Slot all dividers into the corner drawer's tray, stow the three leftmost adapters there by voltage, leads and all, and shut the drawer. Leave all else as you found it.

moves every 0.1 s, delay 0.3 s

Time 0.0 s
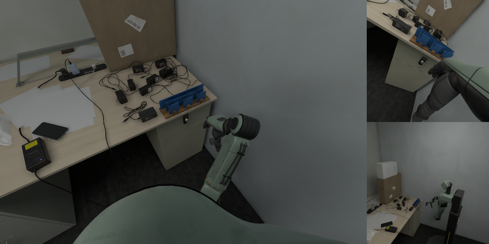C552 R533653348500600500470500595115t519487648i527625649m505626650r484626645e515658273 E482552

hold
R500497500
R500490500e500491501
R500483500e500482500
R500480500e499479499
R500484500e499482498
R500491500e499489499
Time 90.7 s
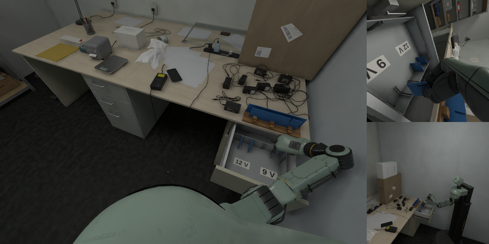C552 R626677349530580552411505545000t519546648i531563650m508565649r487552568e561635273 E482552

hold
hold
R501500500
hold
hold
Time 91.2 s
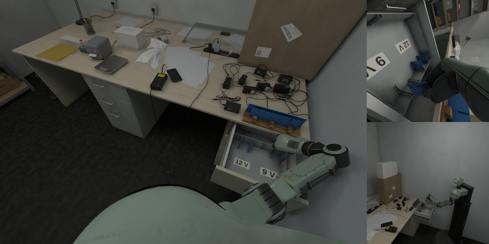C552 R627678351531580552411505545000t519546648i531563650m508565649r487552568e561634274 E482552

hold
R500502501501502501500
R500504501501504503500
R500505501501504503500
R501506501
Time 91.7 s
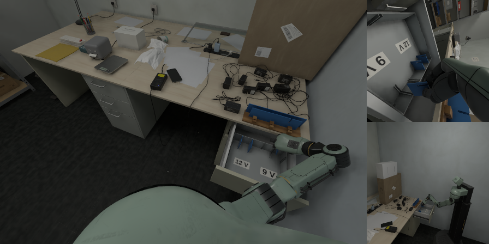C552 R627678351531580552411505545000t519546648i531563650m508565649r487552568e561633274 E482552

R500507500
R501506500
R503507499500501500500
R506508497
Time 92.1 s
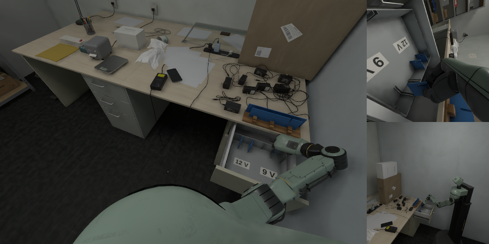C552 R627681352530580552413501549000t519546648i531563650m508565649r487552568e561634274 E482552

R506510497500500500500
R505513498
R502516499
R500518499
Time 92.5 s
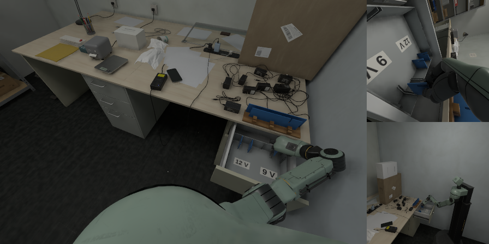C552 R629684351531580551413501550000t519546648i531562650m508565649r487552568e562633274 E482552

R500518499
R501516499
R501512500
R500509500
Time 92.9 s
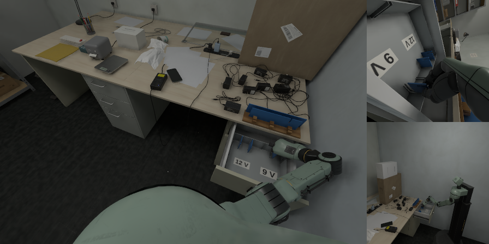C552 R630691351530580552413501550000t519545648i531562650m508565649r487552568e564631274 E482552

R500506499
hold
hold
R500502500
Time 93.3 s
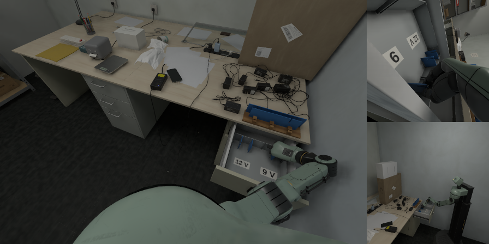C552 R630696351530580552413501549000t518545648i530562650m508565649r487552568e565630274 E482552

R499498500
R499498500500504500500
R498498501500507500500t504517494i498492497m500495498
hold
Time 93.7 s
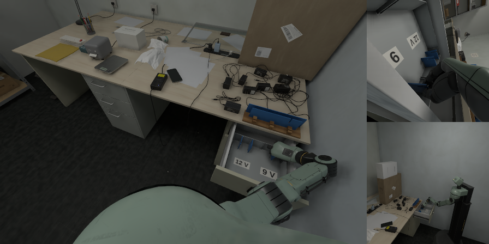C552 R630696351531580552413501550000t518546648i530562650m508565649r487552568e565630274 E482552

hold
R500499500
hold
hold
